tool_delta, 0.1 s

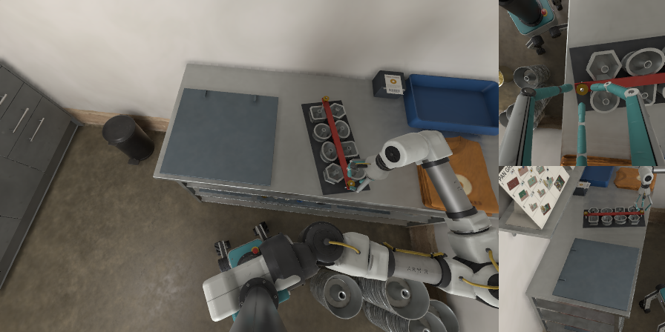R 414 815 248, 0 100 0, 51 0 86, 42, tips 0 -28 199, 24 14 199, -24 13 199. Base. Camera 912, 0 93 36, 100 1 0

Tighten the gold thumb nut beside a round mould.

R501501500500500500501t500501500i500500500m500500500 B500500500
